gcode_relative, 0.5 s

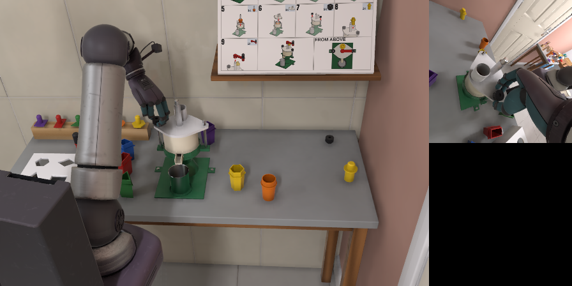R 527 65 200, -1 1 -100, -53 -85 0, 27, tips 14 25 124, 25 67 125, 6 67 125, -10 41 57, -22 41 52. Base. Camera -479 -457 952, 75 26 -61, 29 -96 -5

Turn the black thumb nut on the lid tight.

G91 G1 X0.8 Y-0.4 Z-0.3 A-0.2 B-0.3 C59.8 S29.0
M100 (index) -1.0 1.0 0.0
M100 (middle) 0.0 1.9 0.0
M100 (ring) 0.4 -0.9 3.8
M100 (little) -0.9 -0.3 3.6
